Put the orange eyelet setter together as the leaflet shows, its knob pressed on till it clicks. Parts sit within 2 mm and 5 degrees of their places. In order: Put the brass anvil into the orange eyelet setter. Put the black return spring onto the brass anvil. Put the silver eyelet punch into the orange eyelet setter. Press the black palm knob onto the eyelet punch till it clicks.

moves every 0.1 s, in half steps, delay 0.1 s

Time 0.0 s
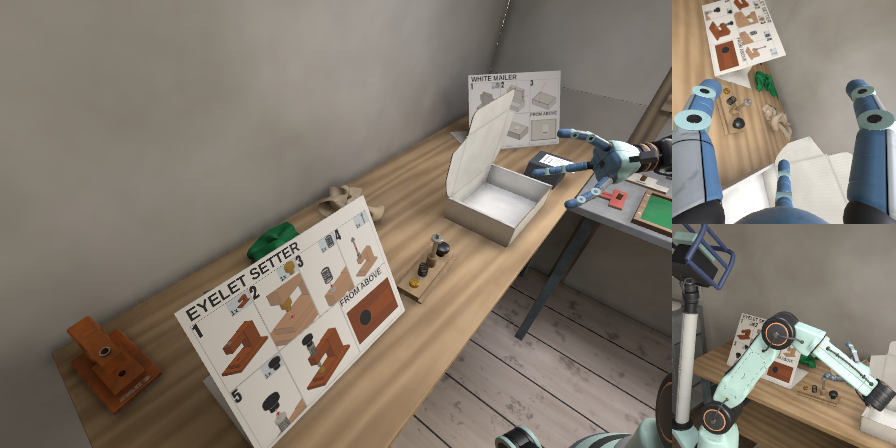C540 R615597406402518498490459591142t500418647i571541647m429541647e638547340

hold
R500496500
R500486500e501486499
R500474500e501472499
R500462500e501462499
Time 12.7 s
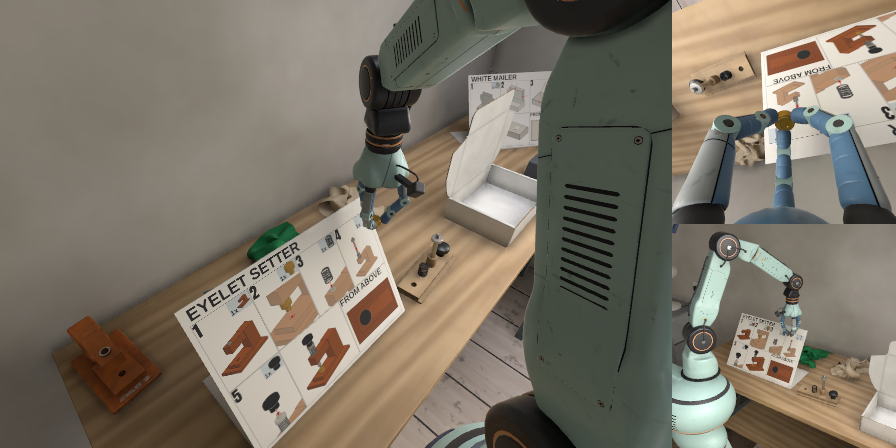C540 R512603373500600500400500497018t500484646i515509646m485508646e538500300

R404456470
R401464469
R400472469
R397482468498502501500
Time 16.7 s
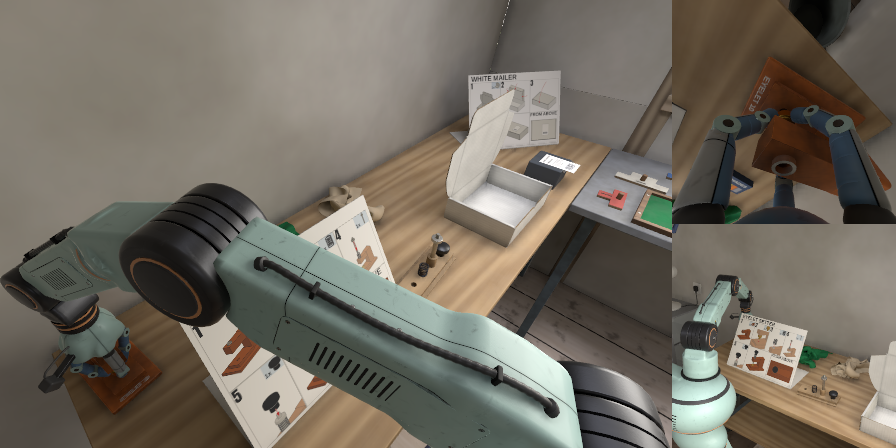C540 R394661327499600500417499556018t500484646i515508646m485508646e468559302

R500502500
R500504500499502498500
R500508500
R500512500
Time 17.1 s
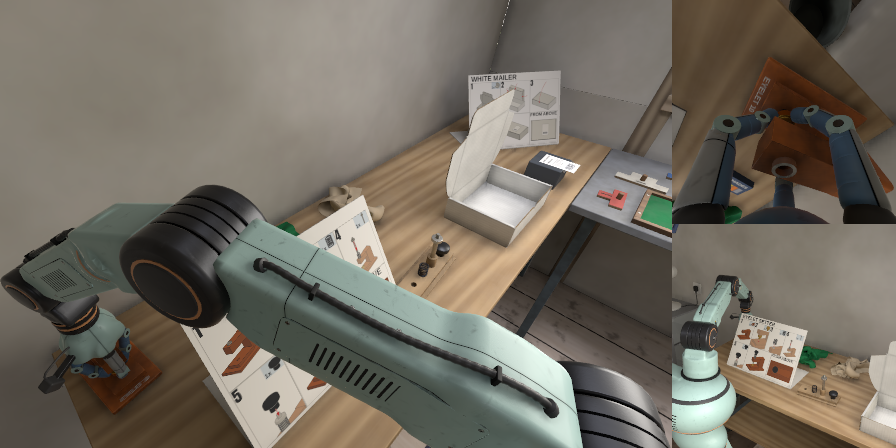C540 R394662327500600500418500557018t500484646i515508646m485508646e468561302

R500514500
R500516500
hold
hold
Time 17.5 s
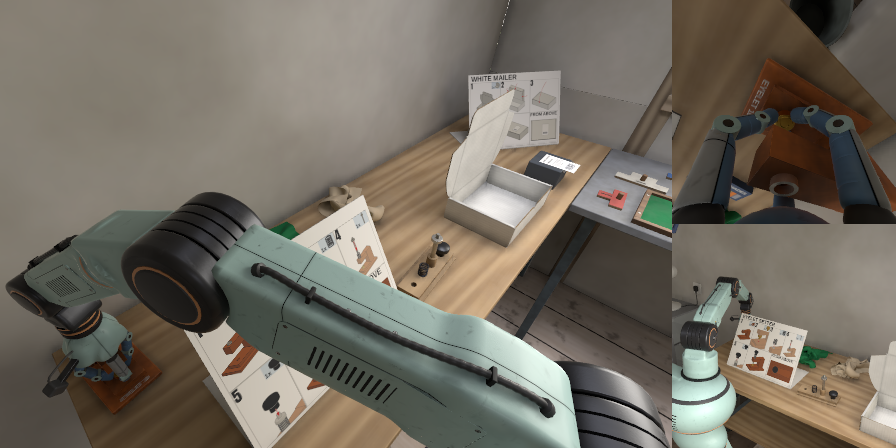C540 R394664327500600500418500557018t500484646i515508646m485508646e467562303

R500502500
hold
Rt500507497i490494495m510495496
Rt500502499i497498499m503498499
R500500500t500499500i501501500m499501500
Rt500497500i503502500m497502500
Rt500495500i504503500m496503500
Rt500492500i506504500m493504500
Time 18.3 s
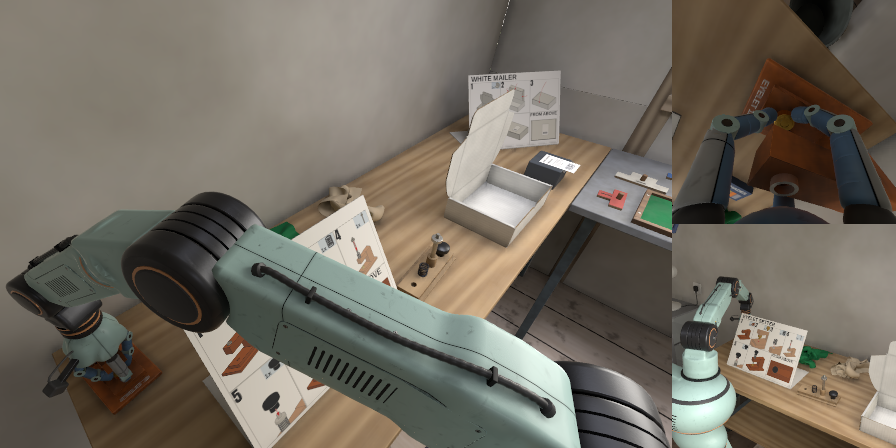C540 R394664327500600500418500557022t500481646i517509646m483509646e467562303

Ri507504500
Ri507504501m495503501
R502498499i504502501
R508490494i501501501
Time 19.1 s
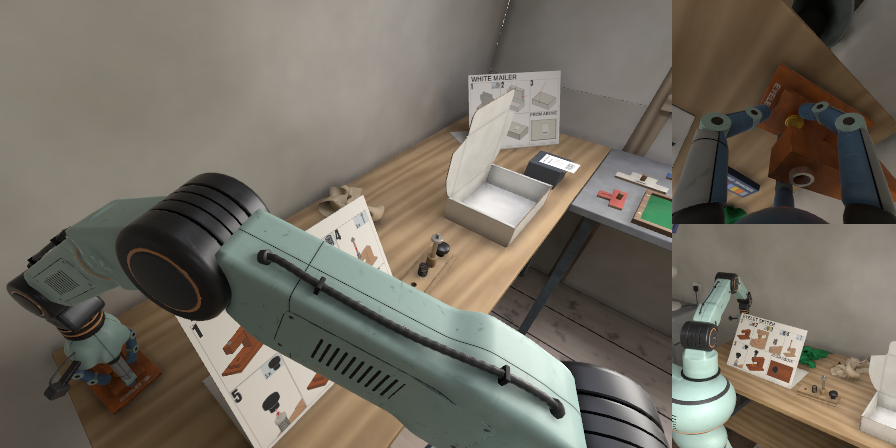C540 R400661323500600500418500557037t500474646i524514647m477513647e471551300

R527492482499502503500t500496500
R520478487496504511500
R519458488495508518500
R516430491494512522500
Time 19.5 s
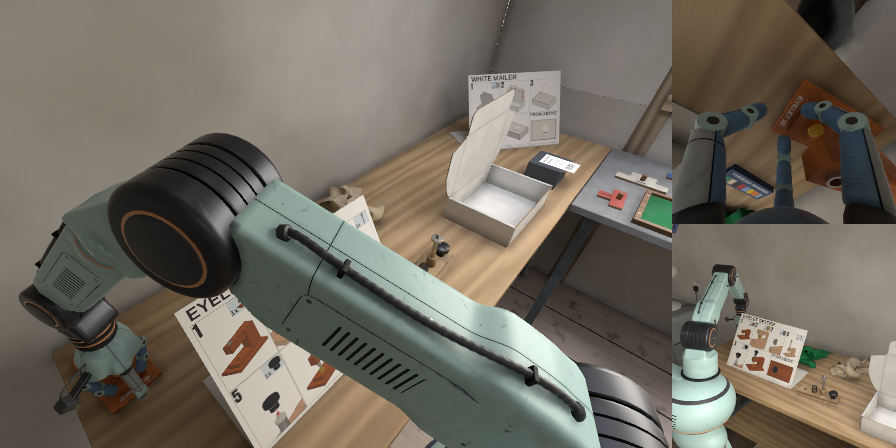C540 R406658319494600498419496559045t500469646i527515647m473515647e476540299

R515408495493514525500
R518396501496516526500
R520394506496518526500
R526396510495518524500
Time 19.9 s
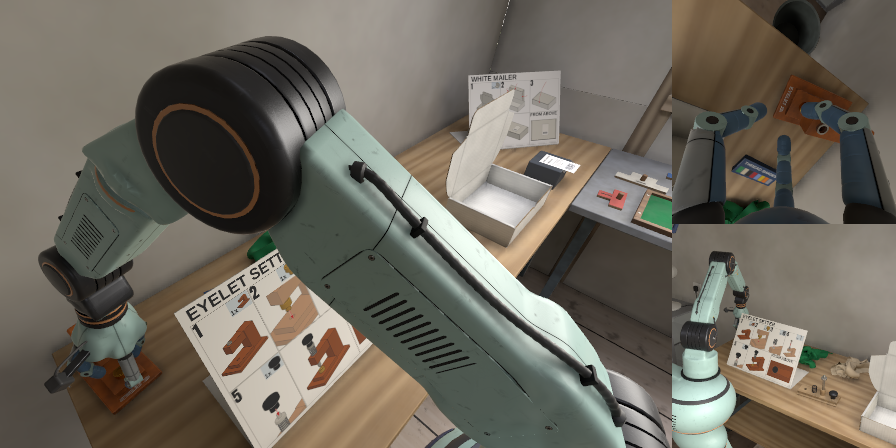C540 R409637318475597497429483568046t500469646i527515647m473515647e491521297

R531398517496518521500
R538402523496520521500
R546406526496520521500
R557412530496522521500
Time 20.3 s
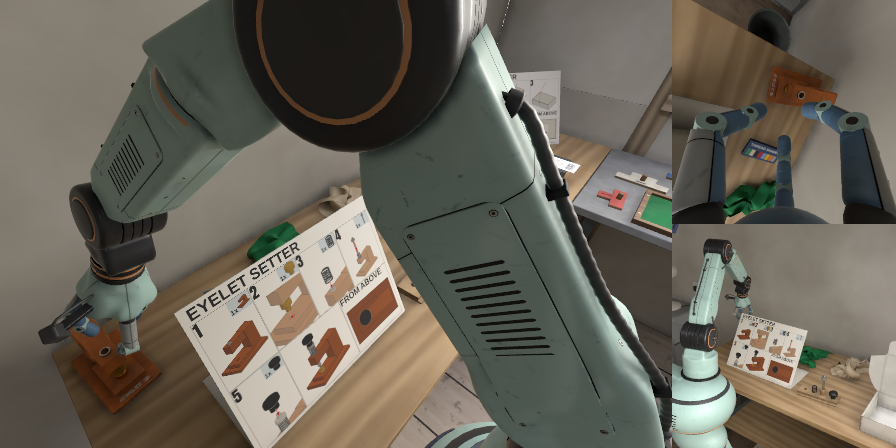C540 R416615322458591499443474578046t500469646i527516647m473515647e510507293

R563420534497524519500
R571430539496524517500
R577440543496524517500
R584452544496524515500
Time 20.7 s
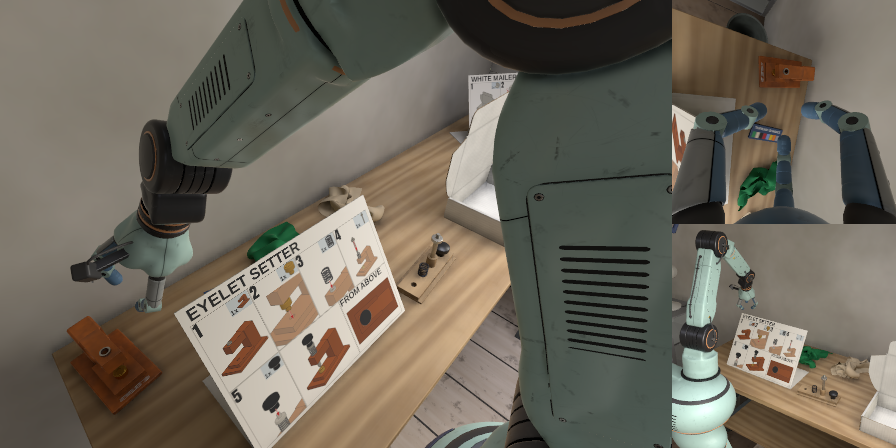C540 R430598330445583506462469587046t500469646i527516647m473515647e529498287

R589464544497526512500
R592476547496526511500
R595484548498524510500
R597496547497524508500
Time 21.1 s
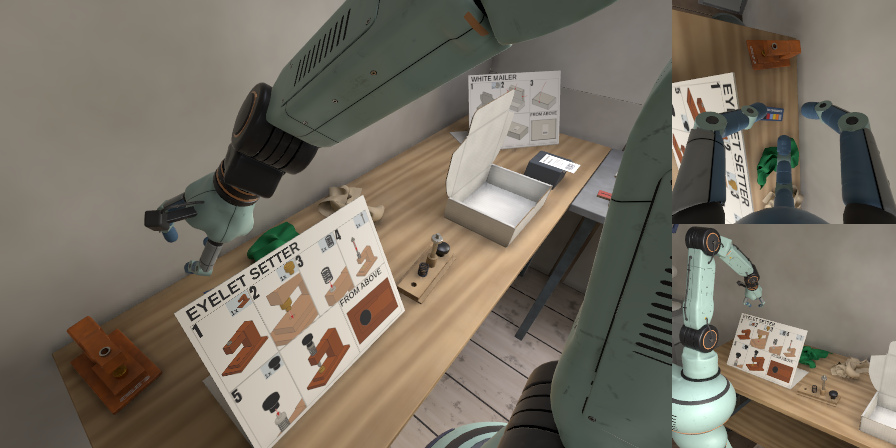C540 R447591339439578513480469593046t500469646i527516647m473515647e540496282

R599506547496526506500
R596514546498524505500
R596520546500524504500
R595528544499524503500
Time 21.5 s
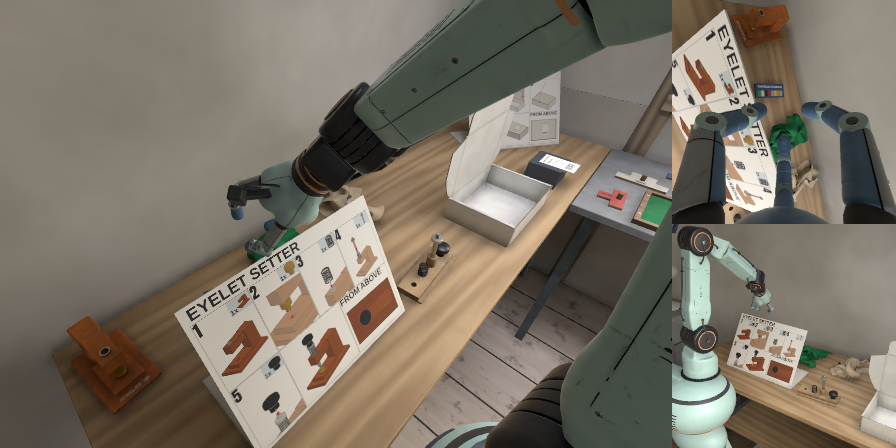C540 R469591349437575523499470596046t500469646i527516647m473515647e546494276

R593534543498524501500
R593540543500524500500
R591544544500524500500
R589548540500524500500
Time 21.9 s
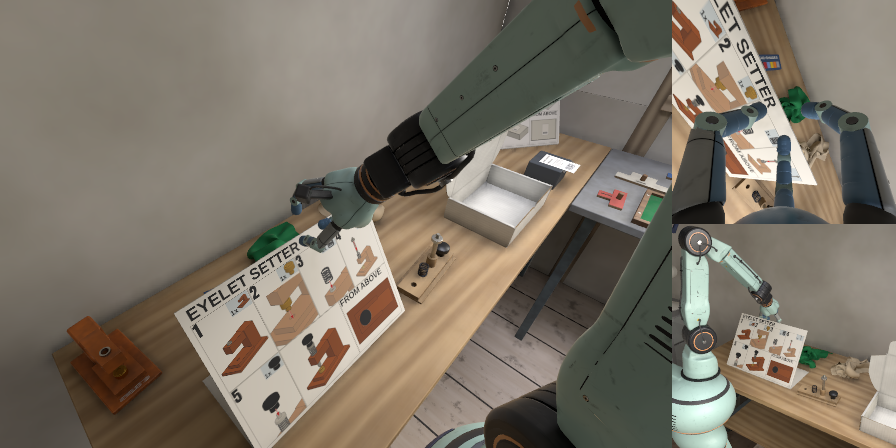C540 R492599360441573535519471594046t500469646i527516647m473515647e546495278

R587552539500524500500
R584556538502524499500
R584560538502524499500
R582564539504524498500
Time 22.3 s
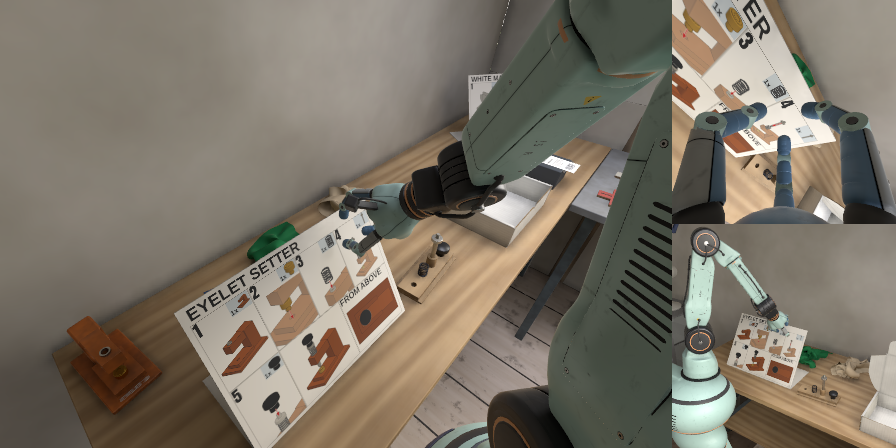C540 R511610369447572545536471589046t500469646i527516647m473515647e546496290

R579568538504524500500
R578570534504526500500
R576572535504526498500
R573574534506524498500
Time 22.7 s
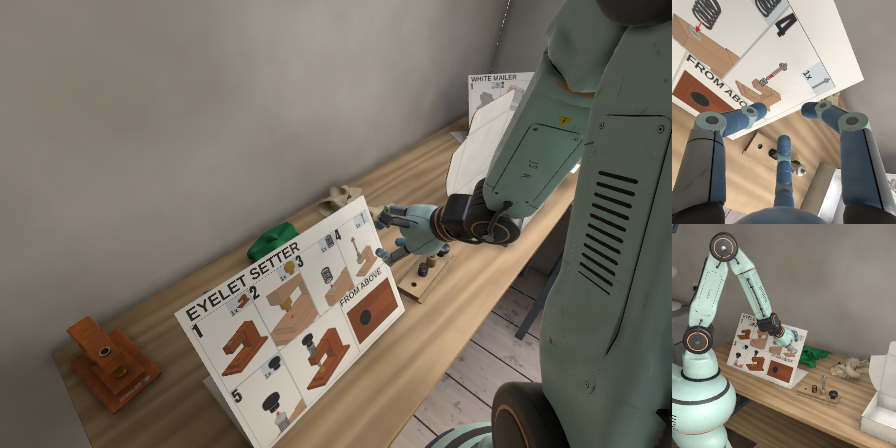C540 R529624377456570556552469580046t500469646i527516647m473515647e550502309

R571578533508524499500
R568580532508526499500
R566580532508526499500
R558576529509522500500
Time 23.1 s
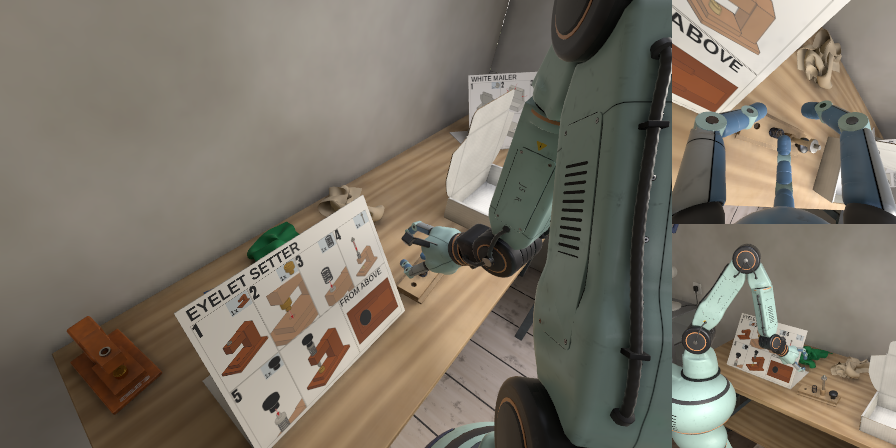C540 R544640384467567566565465568046t500469646i527516647m473515647e558515329

R550570524509520500500
R536554517506516499500
R522538510506510498500
R509520505504506498500
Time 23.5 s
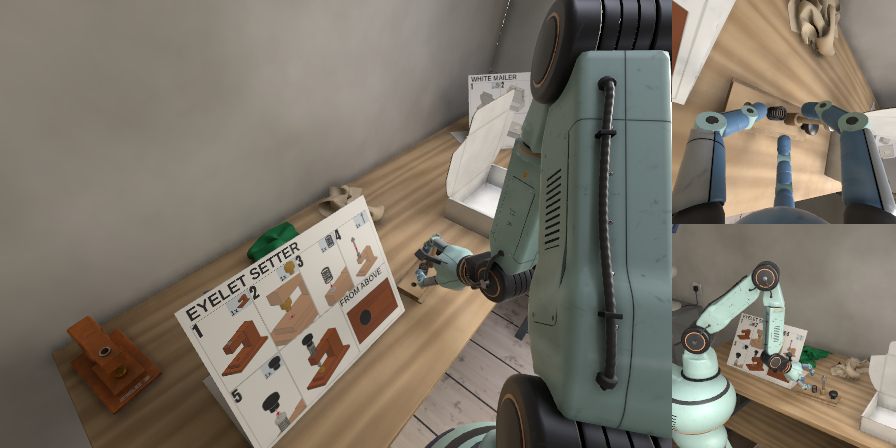C540 R555653389476563574573462557046t500469646i527516647m473515647e564527341

hold
hold
hold
hold
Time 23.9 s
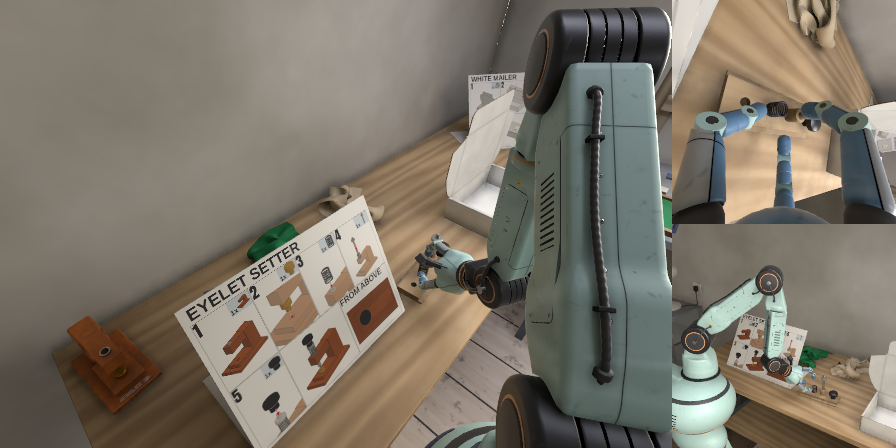C540 R555655390478563575574461555046t500469646i527516647m473515647e564528342

R497508512
R493518525
R492524532
R492524532t500505500i495497500m506497500
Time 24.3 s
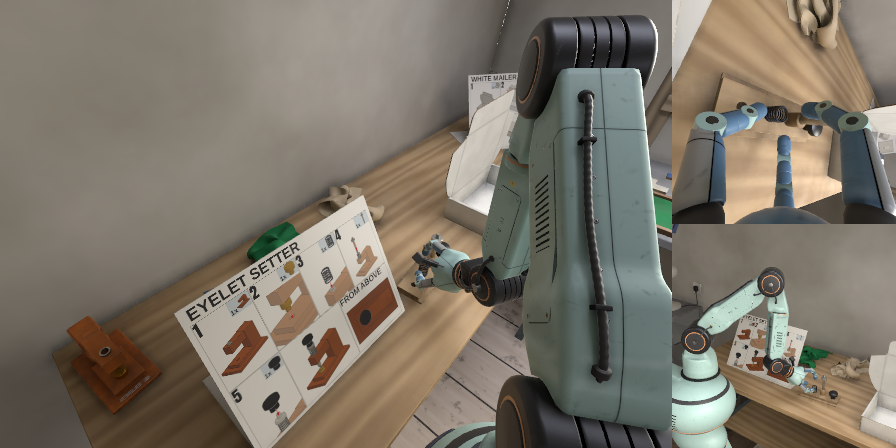C540 R554658394478563575574461555046t500469646i527516647m473515647e563532345

R493520525t500511500i489494500m511494500
R496514517t500511500m511493500
R499506507t500501500i498499499m503498499
R499502503t500504498i494496497m507496496
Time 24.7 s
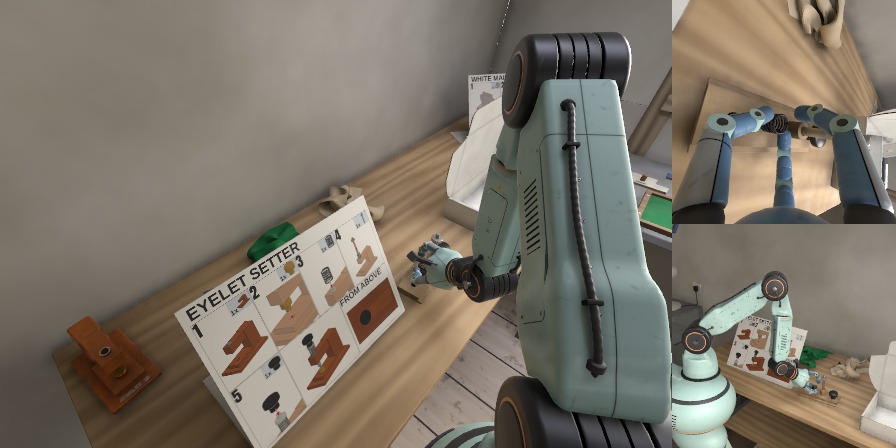C540 R553661398478563575574461555026t500478647i518510647m482511647e561535347

Rt500508497i490494495m511493494
Rt500510496i489494495m511493494
R500496500
R500484500t500509496i496498498m508490495
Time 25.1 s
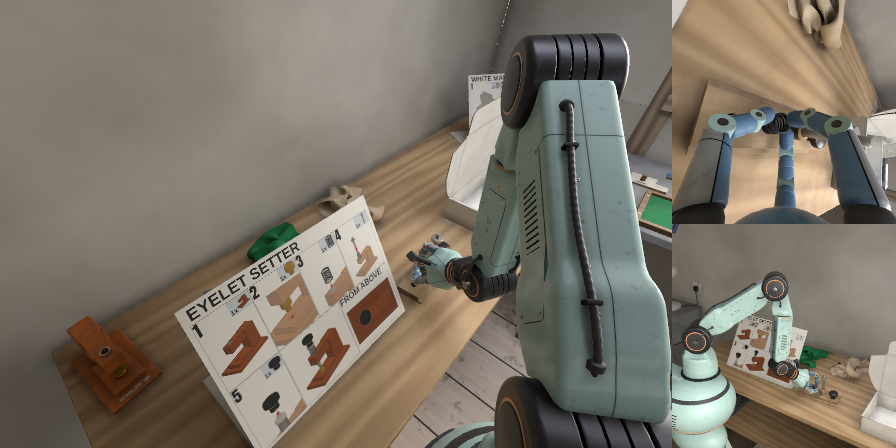C540 R553661398478563575574461555017t500479646i509506642m486512645e561535348

R500470500m507489496
R500464500500496500500i498499500m507488496
R497462497500490500500
R490448491500486500500t500509496i498499499m507487494
